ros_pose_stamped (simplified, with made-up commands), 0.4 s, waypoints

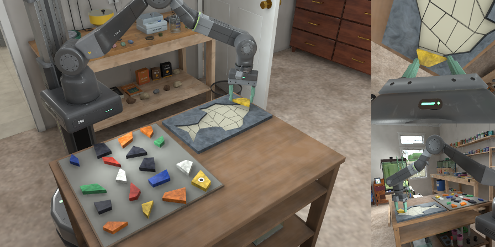R 541 478 47, 0 0 -100, -81 -58 1, 72. Base. Camera 1300 -426 719, -65 52 -56, 64 77 -3
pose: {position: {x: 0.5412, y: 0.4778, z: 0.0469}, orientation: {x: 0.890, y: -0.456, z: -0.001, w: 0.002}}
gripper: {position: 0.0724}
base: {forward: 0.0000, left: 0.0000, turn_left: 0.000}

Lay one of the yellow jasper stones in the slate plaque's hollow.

pose: {position: {x: 0.5411, y: 0.4758, z: 0.0470}, orientation: {x: 0.890, y: -0.456, z: -0.001, w: 0.002}}
gripper: {position: 0.0625}
base: {forward: 0.0000, left: 0.0002, turn_left: 0.000}
